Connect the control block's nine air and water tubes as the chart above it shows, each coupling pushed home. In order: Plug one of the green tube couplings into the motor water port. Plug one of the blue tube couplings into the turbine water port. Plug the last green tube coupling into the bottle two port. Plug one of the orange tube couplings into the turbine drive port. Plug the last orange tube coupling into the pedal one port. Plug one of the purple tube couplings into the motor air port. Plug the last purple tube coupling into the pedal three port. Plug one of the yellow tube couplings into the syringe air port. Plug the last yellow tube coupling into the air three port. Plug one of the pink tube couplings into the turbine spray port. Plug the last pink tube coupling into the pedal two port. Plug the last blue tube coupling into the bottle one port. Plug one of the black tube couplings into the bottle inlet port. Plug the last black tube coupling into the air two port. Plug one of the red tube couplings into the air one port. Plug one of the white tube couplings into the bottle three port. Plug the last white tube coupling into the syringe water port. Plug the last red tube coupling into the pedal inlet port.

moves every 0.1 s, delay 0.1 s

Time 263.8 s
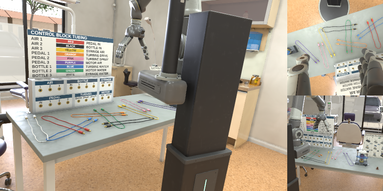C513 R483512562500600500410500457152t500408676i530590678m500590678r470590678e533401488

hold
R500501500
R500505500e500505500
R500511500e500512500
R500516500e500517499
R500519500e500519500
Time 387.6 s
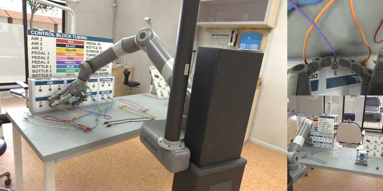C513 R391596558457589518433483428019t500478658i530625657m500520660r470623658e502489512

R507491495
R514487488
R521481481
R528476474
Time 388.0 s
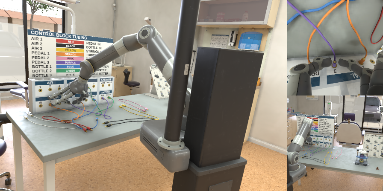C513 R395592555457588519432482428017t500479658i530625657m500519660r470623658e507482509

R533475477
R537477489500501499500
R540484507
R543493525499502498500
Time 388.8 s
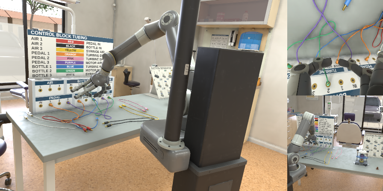C513 R430580564460589522429484431017t500479658i530625657m500519660r470623658e533469506

R547502540500504499500
R546502539500504499500
R545506538501505499500
R545514534501506498500
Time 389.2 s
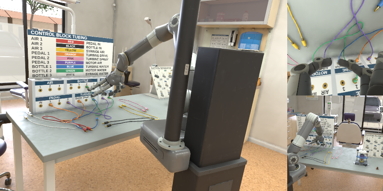C513 R450581582462589524425485436017t500479658i530625657m500519660r470623658e543471510

R541521527501507498500
R534525521501507498500
R524523514501506498500
R512516507
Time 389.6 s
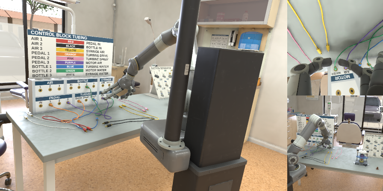C513 R467591594467590528419488443017t500479658i530625657m500519660r470623658e546474514

R504508502
hold
R500501500
hold
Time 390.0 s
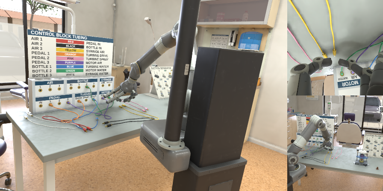C513 R469594595468590529418489444017t500479658i530625657m500519660r470623658e546475515

hold
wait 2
R500500500500501500500
hold
hold
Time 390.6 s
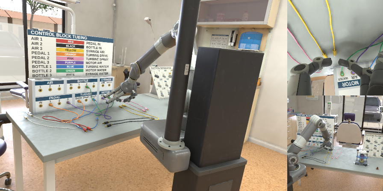C513 R469594595468590530417489445017t500479658i530625657m500519660r470623658e545474515

R500500500
hold
R500501500t500499500r500501499
R500506499500498500500t500501499i500499501m500496499r500500499
R500511498500496500500t500499500i500500499m500499500r500502498
R500518498500494500500t500501500r500504496
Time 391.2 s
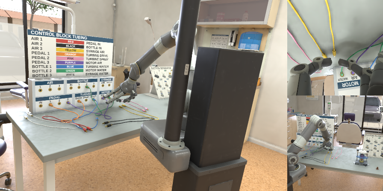C513 R469597595467590529419489443014t500479658i530624657m500517660r470620661e546476516

R500522498500494500500r500503497
R500519498i500505496r500505496
R500514499500499500500i500505496r500503497
R500508499
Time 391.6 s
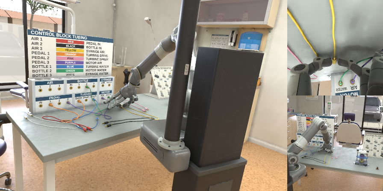C513 R469604594466590527422489438015t500480658i530622660m500518660r470621660e546480521

R500504500i500502498r500504496
R500504499
R500504499t500499501
hold
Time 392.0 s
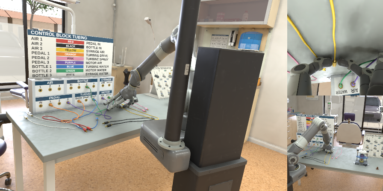C513 R469605594466590527422490438014t500481657i530625657m500518660r470621660e546480521

Rt500498502
Rt500502501m500496500r500504497
Rt500504501m500495500
Rm500495500
Rt500503501m500495500
Rt500503501m500495500
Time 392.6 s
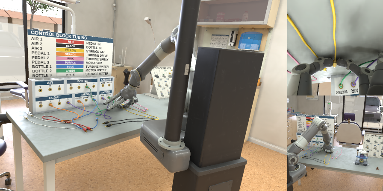C513 R469605594466590527422490438006t500484657i530625657m500513660r470624657e546480521

Rt500501500i500499501m500495498r500499500
Rt500508496i500495505m500485491r500495505
Rt500514492i500493506m500476484r500493506
Rt500516491i500493506m500474481r500492506
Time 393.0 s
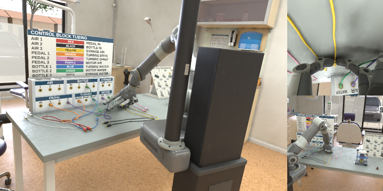C513 R469605594466590527422490438005t500484657i530623659m500513661r470622659e546480521

Ri500491507r500492506
Ri500492506m500473481r500492506
Rr500492505
Ri500493505r500492505
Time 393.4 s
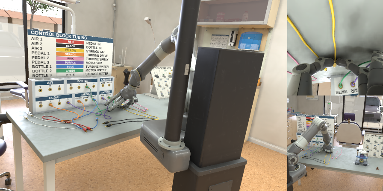C513 R469605594466590527422489438005t500484657i530615665m500512661r470613667e546480521

Ri500502499r500504497
Ri500510491r500514490
Ri500511491
R500504500i500511490r500512490
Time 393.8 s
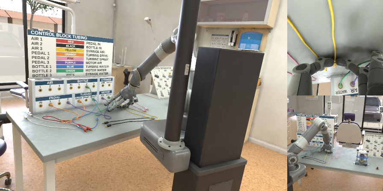C513 R469605594466590527422489438005t500485657i530617664m500513661r470617663e546480521

Ri500508493r500507494
Ri500502498
hold
hold
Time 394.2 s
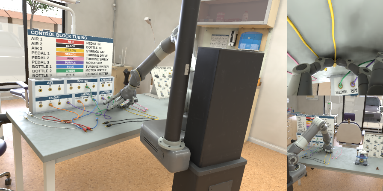C513 R469605594466590527422489438005t500485657i530624658m500513661r470626656e546480521

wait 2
R500501500
R500497500
R500486500
R499472499
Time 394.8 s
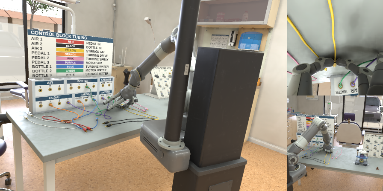C513 R469604594466590527422489438005t500484658i530623658m500512661r470626656e547479520

R495460498499498501500
R489452498498497503500
R480451495497496504500
R471454492496494505500
